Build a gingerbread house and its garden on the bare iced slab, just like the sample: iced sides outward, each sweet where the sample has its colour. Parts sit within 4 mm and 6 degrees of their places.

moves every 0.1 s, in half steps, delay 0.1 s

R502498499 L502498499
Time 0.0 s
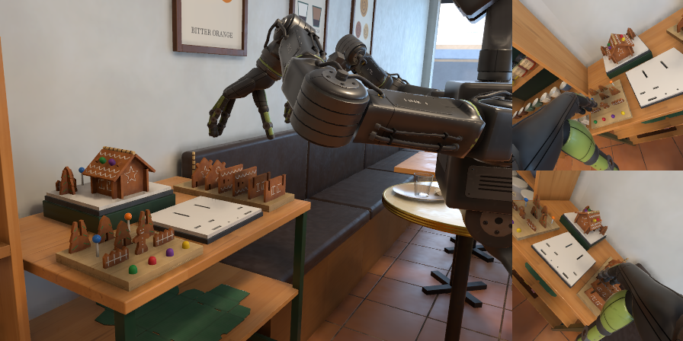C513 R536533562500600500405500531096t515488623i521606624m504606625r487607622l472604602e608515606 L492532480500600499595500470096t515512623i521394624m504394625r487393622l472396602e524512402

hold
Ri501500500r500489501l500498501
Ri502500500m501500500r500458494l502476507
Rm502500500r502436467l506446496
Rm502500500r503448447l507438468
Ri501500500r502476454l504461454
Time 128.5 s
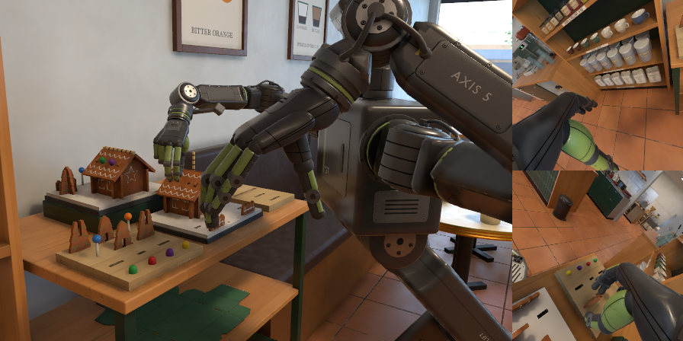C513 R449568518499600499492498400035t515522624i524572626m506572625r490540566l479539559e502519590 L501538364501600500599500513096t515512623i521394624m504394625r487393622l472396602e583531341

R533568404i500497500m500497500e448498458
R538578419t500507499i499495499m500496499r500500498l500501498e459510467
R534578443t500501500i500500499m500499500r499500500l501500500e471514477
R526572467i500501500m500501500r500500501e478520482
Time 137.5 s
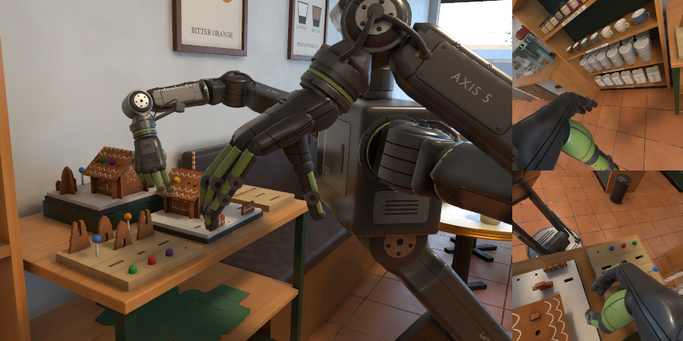C513 R442577523513594531526527407031t515523624i524569626m506570625r490541566l479539559e485516572 L501538364501600500599500513096t515512623i521394624m504394625r487393622l472396602e583531341

R509526386452470515500
R508528385467478510500
R507530383480488505500e463528447
R506532386490496503500e460516433
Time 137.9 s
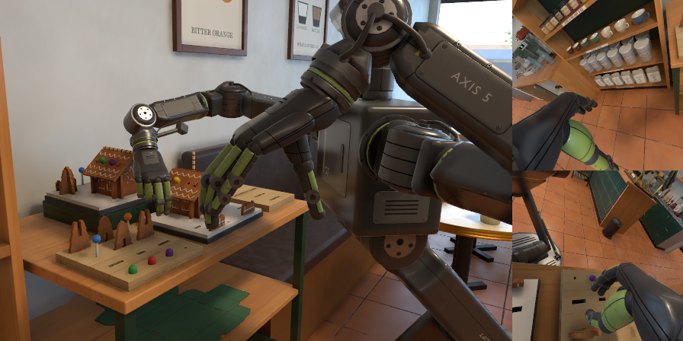C513 R443583496501600503544502410031t515523624i524569626m506570625r490541566l479539559e479524565 L501538364500600500599500513096t515512623i521394624m504394625r487393622l472396602e583531341

R506532395e467512432
R506534412498500501500e471520436
R506536439e482518453
R503534470
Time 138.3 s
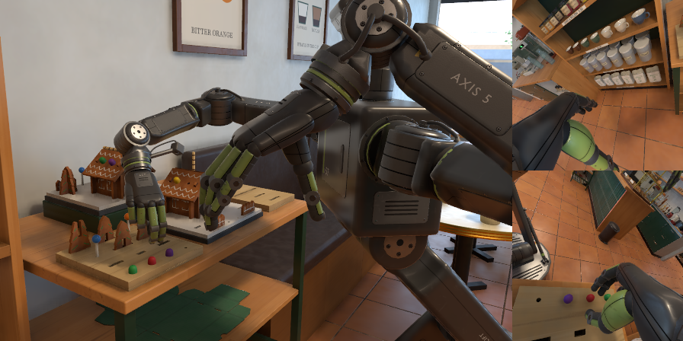C513 R444591474501600501545501411031t515523624i524569626m506570625r490541566l479539559e472527551 L501538364500600500599500513096t515512623i521394624m504394625r487393622l472396602e583531341

R502528490
R502512499
hold
hold
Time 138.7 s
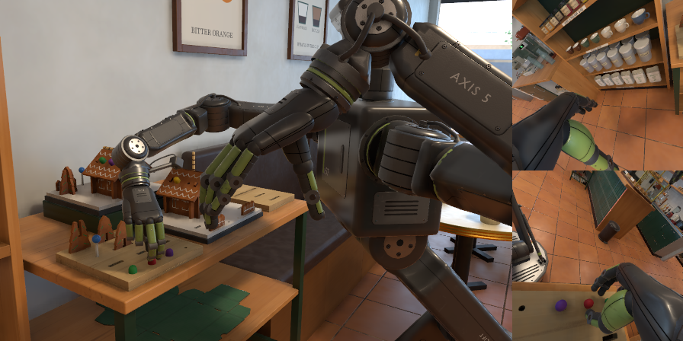C513 R444596471501600501545500410031t515523624i524569626m506570625r490541566l479539559e472529549 L501538364500600500599500513096t515512623i521394624m504394625r487393622l472396602e582531341

hold
hold
R499508503t500504500i500494500m500495500
R498516505
R500518504i500494500m500495500
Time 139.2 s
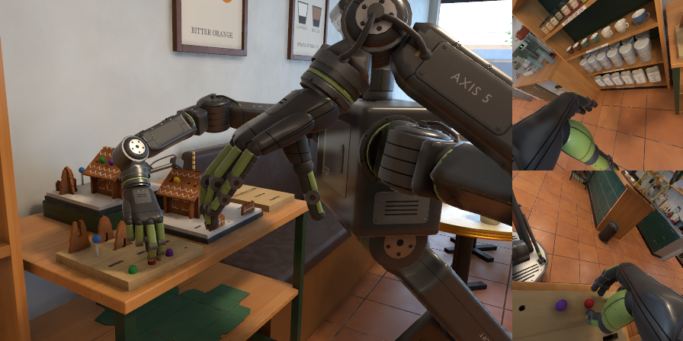C513 R444597471501600501545500410027t515525624i524567626m506567625r490541566l479539559e472530549 L501538364500600500599500513096t515512623i521394624m504394625r487393622l472396602e583531341

R501514502t500503501i500494500m500495500
Rt500503501i500494500m500495500
R501500502t500504500i500494500m500495500
Rt499506500i500494500m500495500
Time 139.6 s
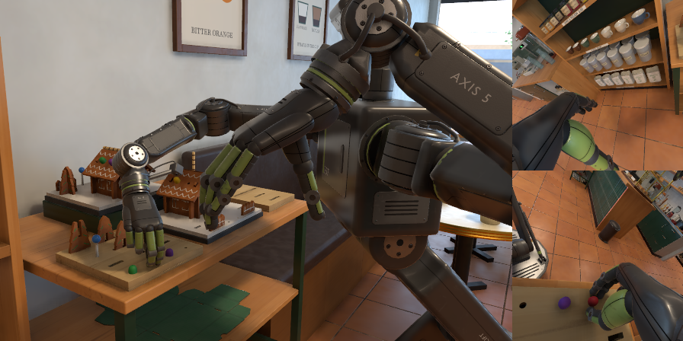C513 R443600472500600501545500410017t516528625i524559626m506561626r490541566l479539559e471532549 L501538364500600500599500513096t515512623i521394624m504394625r487393622l472396602e583531341

Rt499507500i500497500m500495500
Rt500506500i500499500m500494500
Rt500503499i499496499m500499499
Rt501507497i499494498m500497498r500500498l500500499
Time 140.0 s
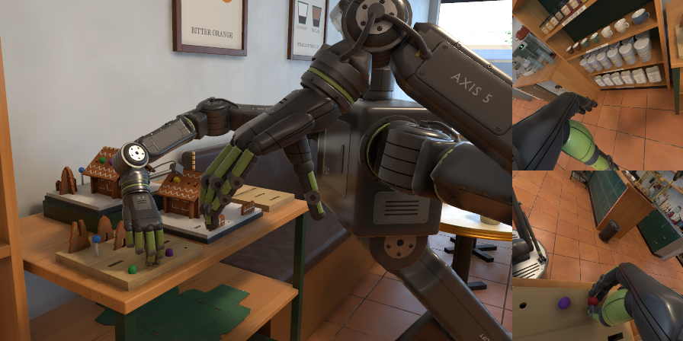C513 R443600472500600501545500411011t515531626i524557626m506557626r490541566l479539559e471532549 L501538364500600500599500513096t515512623i521394624m504394625r487393622l472396602e583531341

Rt500508497i499493498r500500497l500500497
Ri499495498
Rr499500497
Rt501508498r499500497l501501498
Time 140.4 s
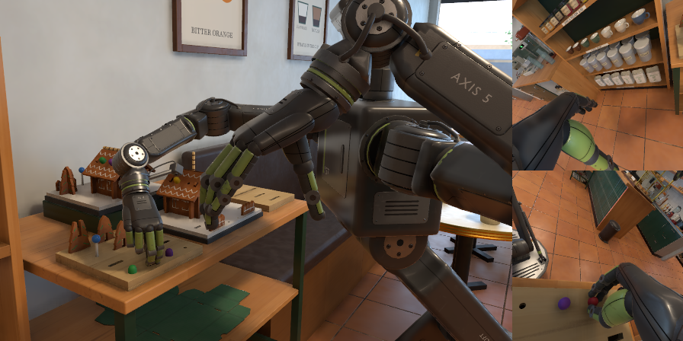C513 R443600472500600501545500411010t514532625i524556626m506557625r491541564l478539557e471532549 L501538364500600500599500513096t515512623i521394624m504394625r487393622l472396602e583531341

R501492502
R501478502r500500497l501501498
R502460513503502501500
R504448540506504499500e512460530
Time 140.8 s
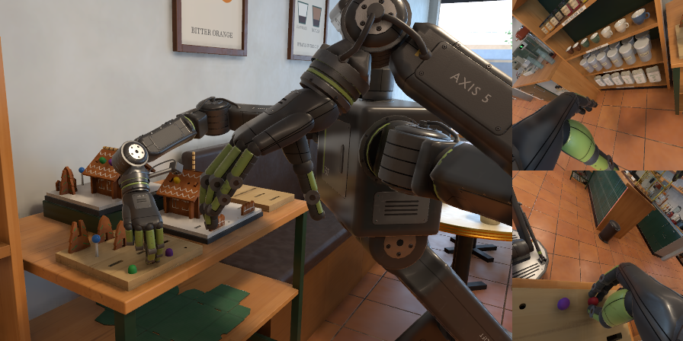C513 R443597472500600501544501410010t514532625i524556626m506557626r490541560l479540554e472529550 L501538364501600500599499513096t515512623i521394624m504394625r487393622l472396602e582531341

R504442572512508497500t502508499r500501499l500500499e519452544
R504444598522516491500e526448549
R504450616532522489500e530448548
R504452623539526488500e529454541
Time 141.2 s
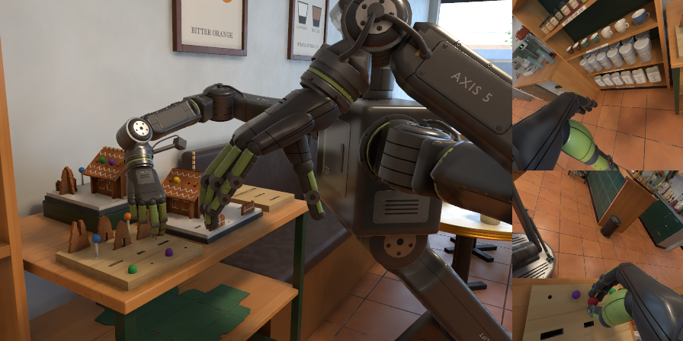C513 R444585490505599514536511407010t515532625i524556626m506557626r490541559l479540553e477518561 L501538364501600500599500513096t515512623i521394624m504394625r487393622l472396602e583531341

R504454623543528488500e527458533
R505460624544528485500e527462527
R504462627542528486500e526466525
R505464624539526488500e526474525
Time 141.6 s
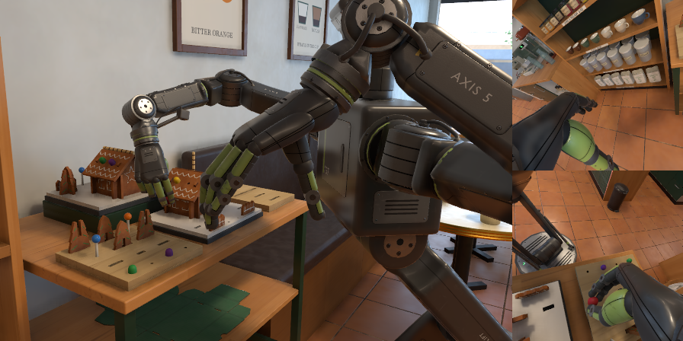C513 R446576518520589540519537409010t515532625i524556626m506557626r490541559l479540553e484510568 L501538364500600500599500513096t515512623i521394624m504394625r487393622l472396602e583531341

R506472617533522490500e526480525
R507482606525516492500
R508494585515510495500
R512510556508504498500
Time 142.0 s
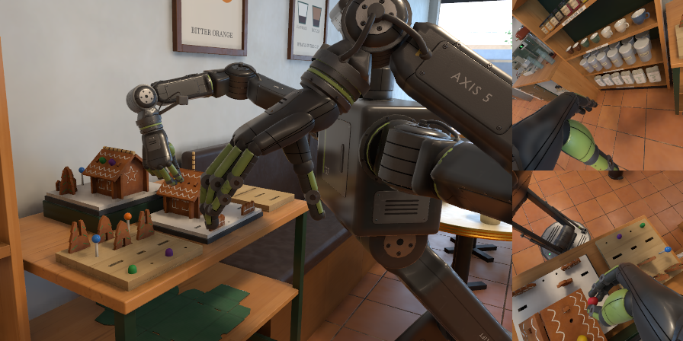C513 R448570542533577554509554416010t515532625i524556626m506557626r490541559l479540553e489508575 L501538364500600500599500513096t515512623i521394624m504394625r487393622l472396602e583531341

R510516530
R505508511
hold
hold
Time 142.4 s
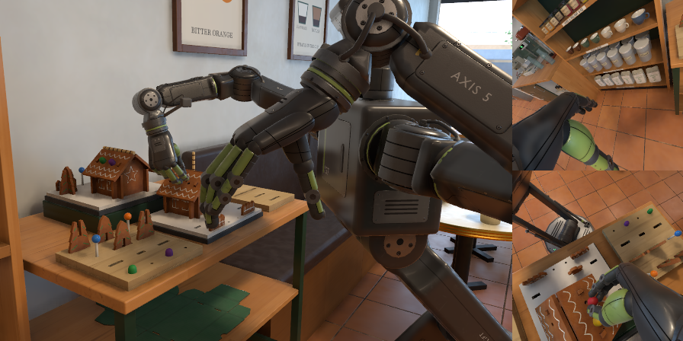C513 R450572548534576555508556418010t515532625i524556626m506557626r490541559l479540553e491509577 L501538364500600500599500513096t515512623i521394624m504394625r487393622l472396602e583531341

hold
hold
R501500502
R505502502
R507506501503498501500
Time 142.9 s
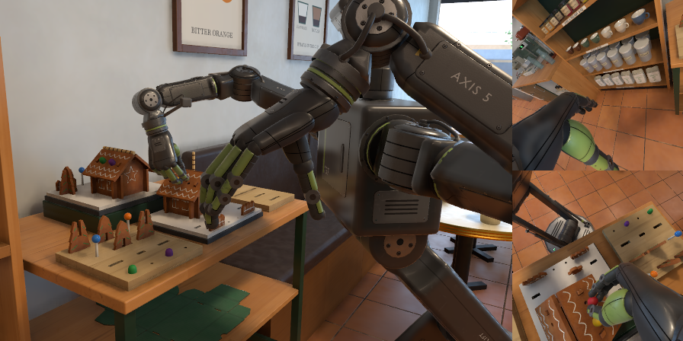C513 R450573548534576555508556418010t515532625i524556626m506557626r490541559l479540553e491510577 L501538364500600500599500513096t515512623i521394624m504394625r487393622l472396602e583531341

R506508504
R504508505e502514508
R505506506e503516510
R505506506
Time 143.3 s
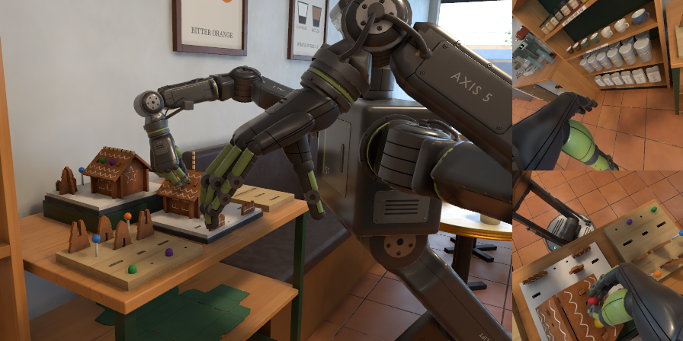C513 R451574549533575557509557418010t515532625i524556626m506557626r490541559l479540553e491512579 L501538364500600500599500513096t515512623i521394624m504394625r487393622l472396602e583531341

R505506506
R505506506
R505506506
R504506507
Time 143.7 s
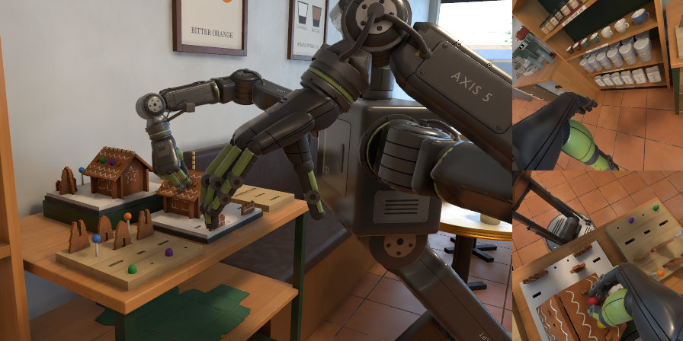C513 R452576550533575557509557419010t515532625i524556626m506557626r490541559l479540553e492512580 L501538364500600500599500513096t515512623i521394624m504394625r487393622l472396602e583531341

R503504505
hold
hold
Rt501506498i499497499m500498499
Rt500502500i500499500m500499500
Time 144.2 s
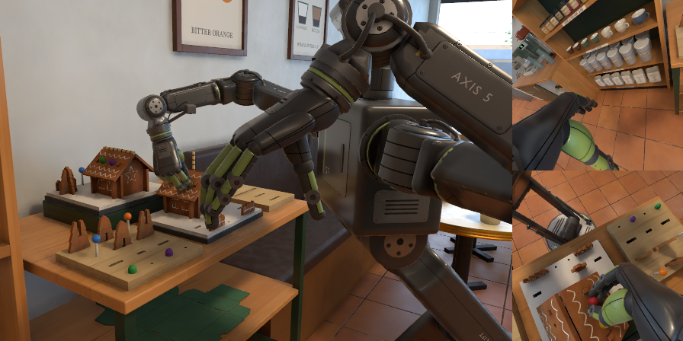C513 R452577550533575557509557419010t515532625i524556626m506557626r490541559l479540553e492513580 L501538364500600500599500513096t515512623i521394624m504394625r487393622l472396602e583531341

Rt500499500i500501500m500501500
Rt500497500i500504500m500504500
Rt500495500i500507500m500506500
Rt500489499i500516500m500513500r500499503l500499502
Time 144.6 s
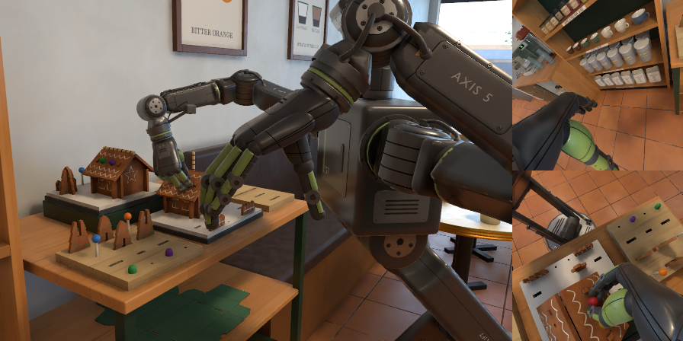C513 R452577550533575557509557419015t515529625i524559625m506561626r490541559l479540553e492513580 L501538364500600500599500513096t515512623i521394624m504394625r487393622l472396602e583531341

R501500502t500489499i500516499m500510500r500499505l501498503
Rt500492499i499515499
Rt500501500i499509499m500503500r500500504l501499503
Ri500499500l500500502
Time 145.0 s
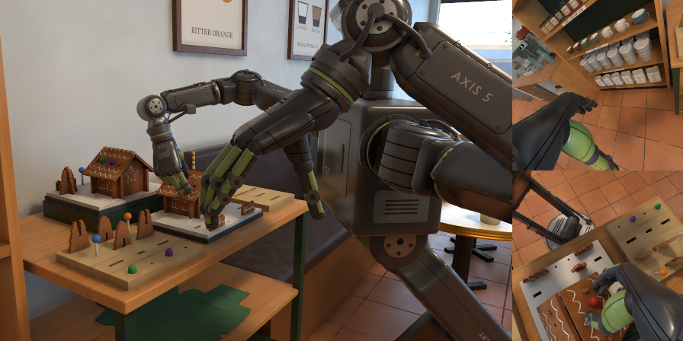C513 R452577550533575557509557419038t515520624i523576625m506569625r490540564l479538557e492513580 L501538364500600500599500513096t515512623i521394624m504394625r487393622l472396602e583531341

Rt500504500i500495501r500500502
Ri500494501m500502500l500500501
R500496500i500496501l500500501
R497488495i500496500m500499500
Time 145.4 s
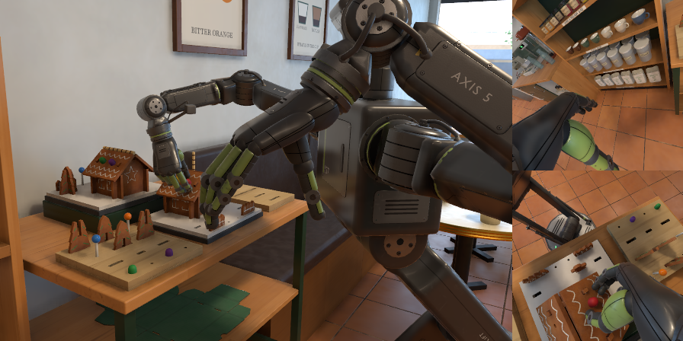C513 R452577550533575557509557419033t515523624i524571626m506571625r490540566l479538558e492513580 L501538364500600500599500513096t515512623i521394624m504394625r487393622l472396602e583531341

R493480481i500498500l500501501
R491480460495500504500
R493486436485500510500i500501500
R498500414469502518500e505504506
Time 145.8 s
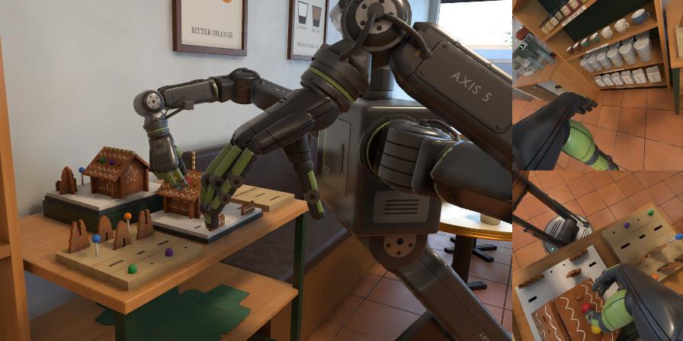C513 R450573541530579553507553416031t515523624i524569626m506570625r490540566l478539559e491512578 L501538364500600500599500513096t515512623i521394624m504394625r487393622l472396602e583531341

R504514400453504527500e519514524
R508520394445504534500e527528536
R510524393443504534500e527536538
R510530393450504529500e513534522
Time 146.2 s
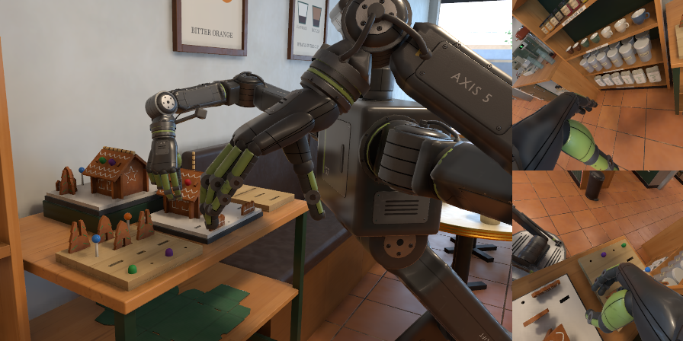C513 R450579517511598519496519402032t515524624i524570626m506570625r490540566l478539559e495516583 L502538364500600500599500513096t515512623i521394624m504394625r487393622l472396602e583531341

R509534391461502521500e490528498
R507538392478502513500e464516468
R505540397e449504445
R504542413498500501500e449504442
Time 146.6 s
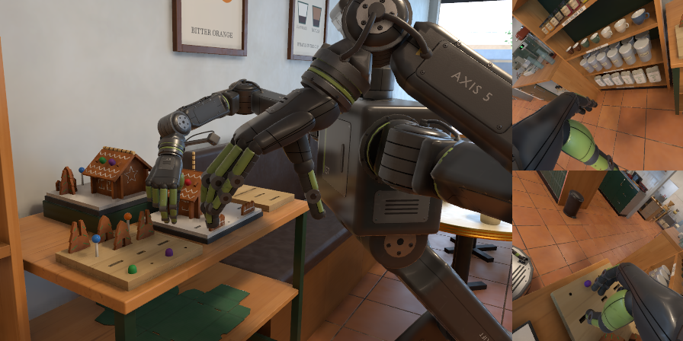C513 R451587493500600501494501400032t515524624i524570626m506570625r490540566l478539559e488520577 L501538364500600500599500513096t515512623i521394624m504394625r487393622l472396602e583531341

R504542436e460508450
R503538465e476512469
R501530488e489512487
R502516499498500501500
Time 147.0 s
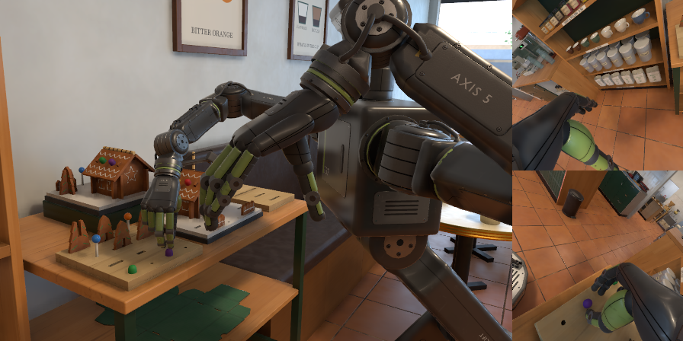C513 R451595483500600502494502400032t515524624i524570626m506570625r490540566l478539559e482522570 L501538364501600500599499513096t515512623i521394624m504394625r487393622l472396602e583531341

R501504502
hold
hold
R502508504t500505500i500494500m500495500
R500516504
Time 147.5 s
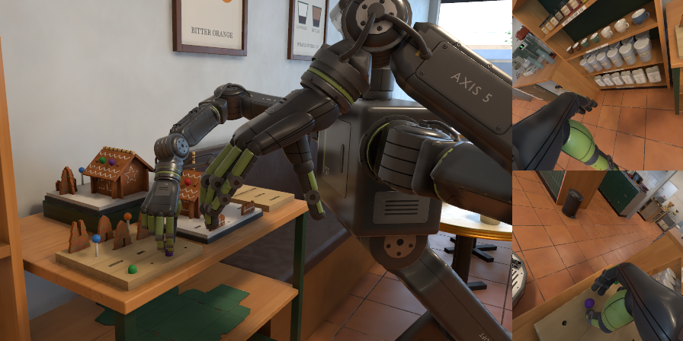C513 R451596483500600501494501400031t515524624i524570626m506570625r490540566l478539559e482523570 L501538364500600500599500513096t515512623i521394624m504394625r487393622l472396602e583531341

R499518503t500505500i500494500m500495500
R501514502t500504500i500494500m500495500
R501506502t500504500i500494500m500495500
Rt500504500i500494500m500495500
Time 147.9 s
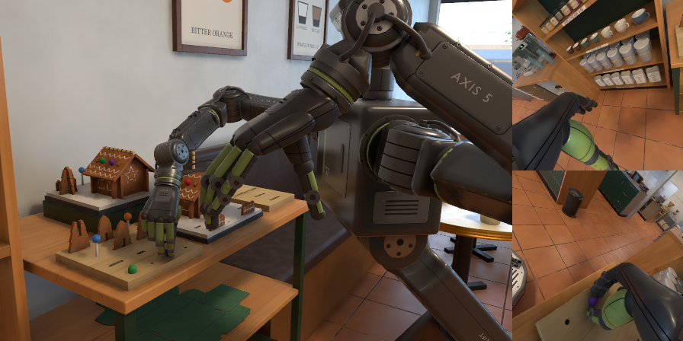C513 R451600483500600501494501400018t515530624i524562626m506563625r490540566l479539559e481525569 L501538364500600500599500513096t515512623i521394624m504394625r487393622l472396602e583531341

R501500502t500504500i500494500m500495500
Rt500504500i500494500m500495500
Rt500499500i500499500m500495500
Rt500504499i499497499m500499499
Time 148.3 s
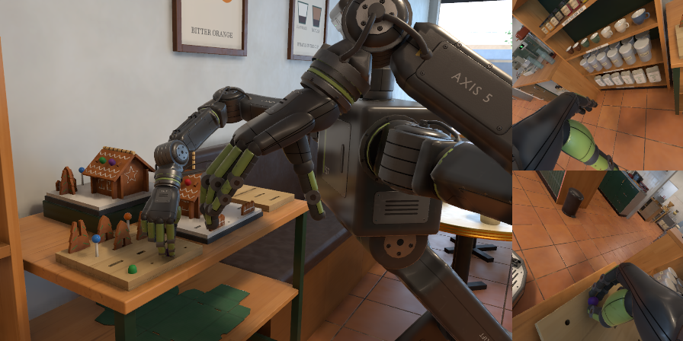C513 R451600483500600501494501400011t515531625i524557626m506558626r490540566l479539559e481525569 L501538364500600500599500513096t515512623i521394624m504394625r487393622l472396602e583531341

Rt501508497i499497498m500499498r500500497l500500498
Rt501508498m500500499l501500497
Rt501506498r500500497
Rt501505499m500498499r500500497l501501498
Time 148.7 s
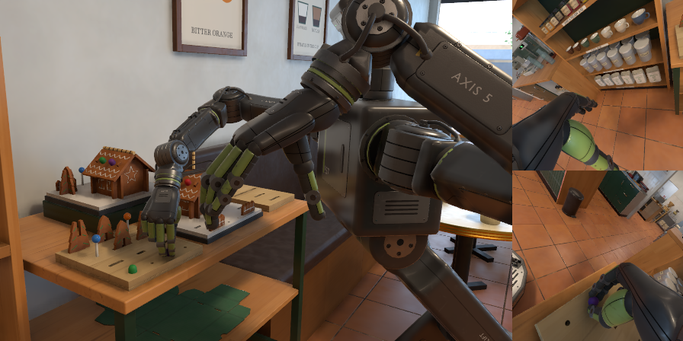C513 R451600483500600501494501400010t515532624i524557626m506559625r490540563l479539557e481525569 L501538364500600500599500513096t515512623i521394624m504394625r487393622l472396602e583531341

Rr500501498l500501498
hold
R501496502
R501484502
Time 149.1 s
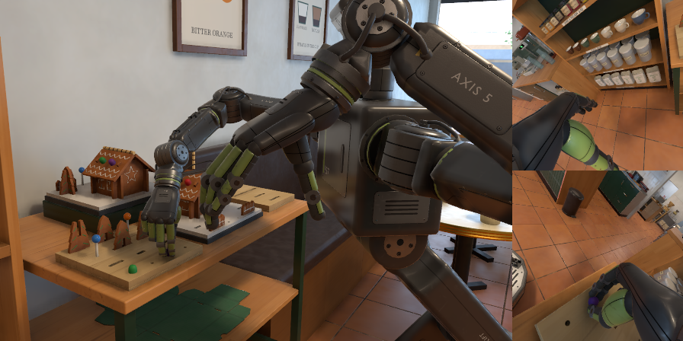C513 R451600483500600501494501400011t515532624i524557626m507558625r490541561l479540555e481525569 L501538364500600500599500513096t515512623i521394624m504394625r487393622l472396602e583531341

R501468502r500500499
R503444514496506500500e520472523
R504422531489514501500e536470542
R506414566479528502500l500500499e575484586
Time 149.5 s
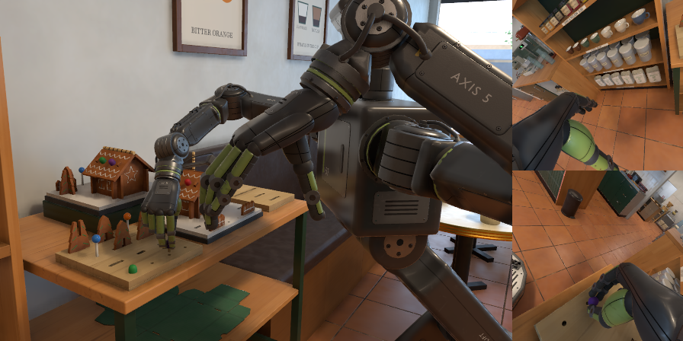C513 R451591485500600499491499400011t515532624i524557626m507558625r490541561l479540555e486520575 L501538364501600500599499513096t515512623i521394624m504394625r487393622l472396602e583531341

R510414598467544501500
R515430617458556501500t501507498r499501499
R516444624454560502500
R515456626453562503500
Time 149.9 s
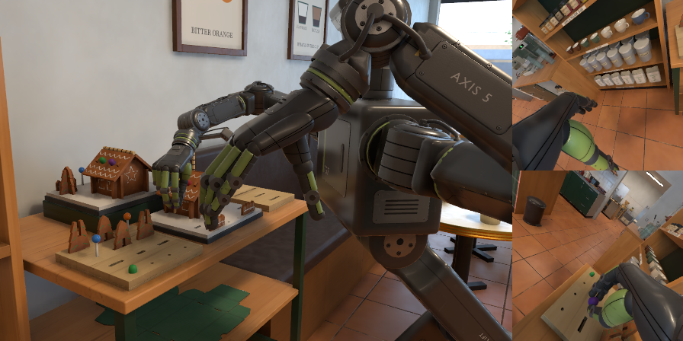C513 R453574506493596473457473414010t515532624i524557626m507558625r490541560l478540554e517526600 L501538364500600500599500513096t515512623i521394624m504394625r487393622l472396602e583531341

R514466629452562501500i499496499r500500499
R514474633456558501500e673572517
R513480636462552501500
R513488636473536500500
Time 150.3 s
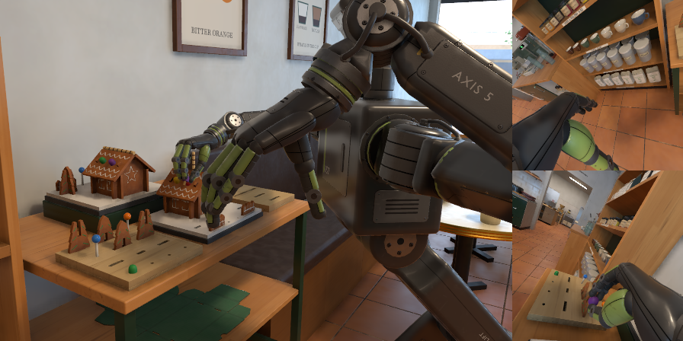C513 R456567534473582450427448455010t515533624i524557626m507559625r490541559l478540554e555542605 L502538364500600500599500513096t515512623i521394624m504394625r487393622l472396602e583531341

R511494640487518500500
R507500637496506500500
R507508632
R504518616
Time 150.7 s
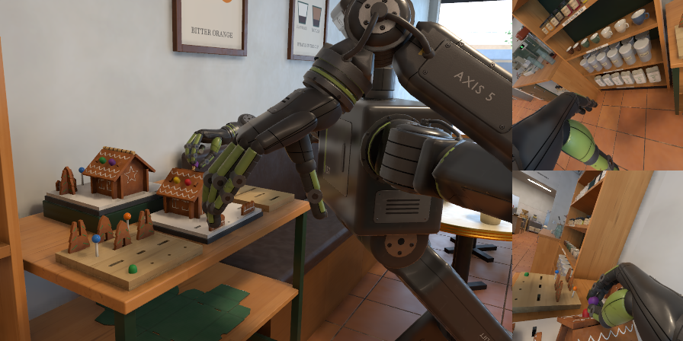C513 R459566563466576445423444470010t515533624i524557626m507559625r490541559l478540554e566552601 L502538364500600500599500513096t515512623i521394624m504394625r487393622l472396602e583531341

R501528593
R495534554
R490534516
R490520498
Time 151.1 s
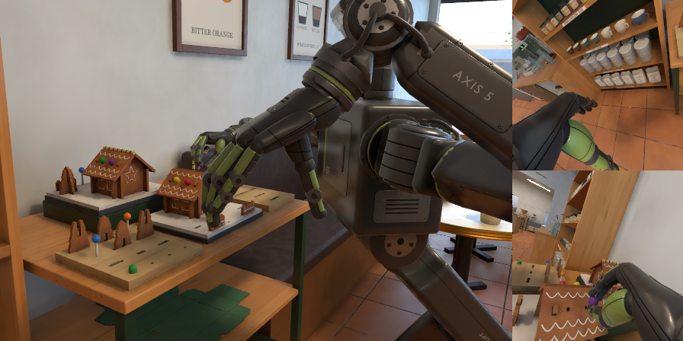C513 R460572580466576445423444470010t515533624i524557626m507559625r490541559l478540554e565554601 L502538364500600500599500513096t515512623i521394624m504394625r487393622l472396602e583531341

hold
hold
hold
hold
hold
